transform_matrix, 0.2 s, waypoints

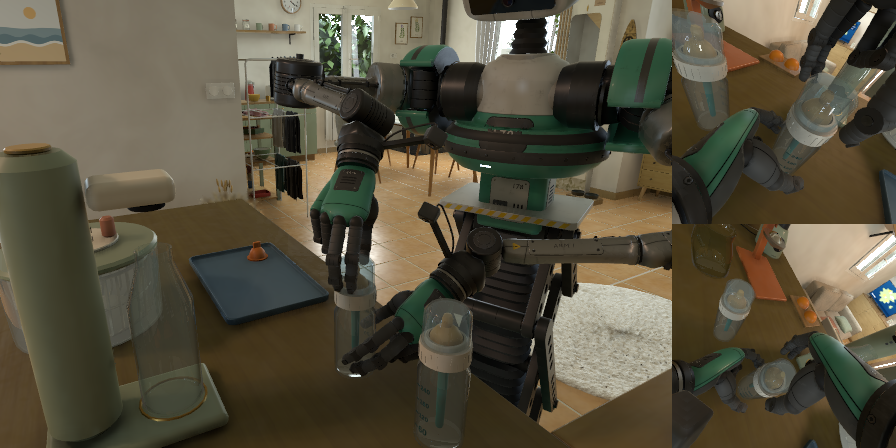R 536 -48 163, 0 0 -100, 96 29 0, 74, tips 14 2 124, 24 90 125, 6 91 125, -10 42 60, -22 40 54. L 530 -39 50, 28 -74 -61, -92 -39 5, 82, tips 15 2 124, 24 -96 126, 6 -95 125, -10 -41 60, -22 -41 53. Base. Camera 1021 283 429, -76 -57 -32, -60 80 -1
right matrix: -0.292 0.956 0.001 0.536 0.956 0.292 0.001 -0.048 0.001 0.002 -1.000 0.163; gripper: 0.074; thumb: 0.014 0.002 0.124; index: 0.024 0.090 0.125; middle: 0.006 0.091 0.125; ring: -0.010 0.042 0.060; little: -0.022 0.040 0.054
left matrix: 0.273 -0.920 0.281 0.530 -0.548 -0.388 -0.741 -0.039 0.791 0.048 -0.610 0.050; gripper: 0.082; thumb: 0.015 0.002 0.124; index: 0.024 -0.096 0.126; middle: 0.006 -0.095 0.125; ring: -0.010 -0.041 0.060; little: -0.022 -0.041 0.053
base: 0.000 0.000 0.000

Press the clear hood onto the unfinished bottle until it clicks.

right matrix: -0.292 0.956 0.002 0.536 0.956 0.292 0.000 -0.051 -0.001 0.002 -1.000 0.191; gripper: 0.081; thumb: 0.014 -0.002 0.124; index: 0.023 0.094 0.125; middle: 0.006 0.095 0.125; ring: -0.010 0.042 0.063; little: -0.022 0.040 0.057
left matrix: 0.272 -0.921 0.280 0.521 -0.548 -0.388 -0.741 -0.022 0.791 0.048 -0.610 0.058; gripper: 0.084; thumb: 0.015 0.003 0.125; index: 0.024 -0.095 0.126; middle: 0.006 -0.096 0.125; ring: -0.010 -0.040 0.064; little: -0.021 -0.039 0.057
